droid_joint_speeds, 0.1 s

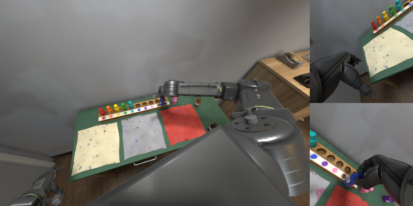R joints 39 63 -65 118 25 -71 78, 474 -276 946, -1 0 -100, 96 -29 -1, 16, tips 12 25 104, 20 53 105, 5 54 105, -9 35 47, -18 35 43. L joints -47 44 13 142 21 -58 31, 300 301 938, 0 0 -100, -100 0 0, 81, tips 13 10 103, 18 -89 104, 3 -90 105, -11 -90 102, -24 -88 86. Torso joints 841. Base. Head -28 55. Camera 115 -34 1500, 51 -27 -82, -47 -88 0

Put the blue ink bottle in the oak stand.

[0.20, -0.61, -0.01, -0.42, -0.01, -0.05, -0.26, 0.98, 0.000, 0.000, 0.000, 0.000, 0.000, 0.000, 0.000, 0.000, 0.000, 0.000, 0.000, 0.000, 0.000, 0.000, 0.000, 0.00, 0.00, 0.00, 0.00, 0.00, 0.00, 0.00, 0.00, 0.000, 0.000, 0.000, 0.000, 0.000, 0.000, 0.000, 0.000, 0.000, 0.000, 0.000, 0.000, 0.000, 0.000, 0.000, 0.000, 0.000, 0.000, 0.00, 0.00, 0.00]
